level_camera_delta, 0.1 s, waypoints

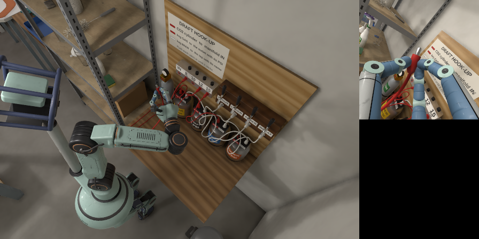R -78 801 593, -27 -5 96, 95 -17 26, 6, tips 0 -23 145, 6 1 147, -3 2 146. Base. Camera 1444, 0 87 49, 100 0 0

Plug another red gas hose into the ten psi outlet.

R541440436487526497531t500528485i462481461m536479462 B500500500
